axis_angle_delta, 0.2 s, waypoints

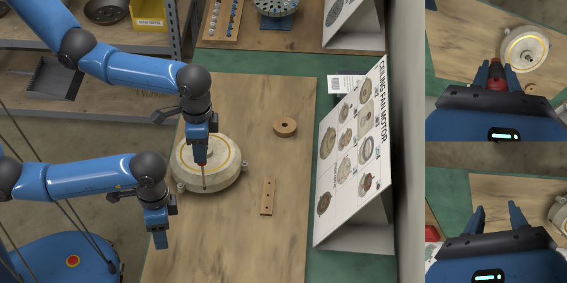R 490 -230 139, 0 0 -100, -15 99 0, 52. L 576 -48 210, -1 0 -100, 0 100 0, 33. Base. Camera 717 -1154 1436, -7 68 -73, 100 4 -6

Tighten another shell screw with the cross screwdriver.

right position: 0.0 0.0 0.0; rotation: 0.59 -0.03 0.80 0.5
left position: 6.2 2.1 0.2; rotation: -0.01 0.00 1.00 46.4; gripper: 0.0
base: 0.0 0.0 0.0
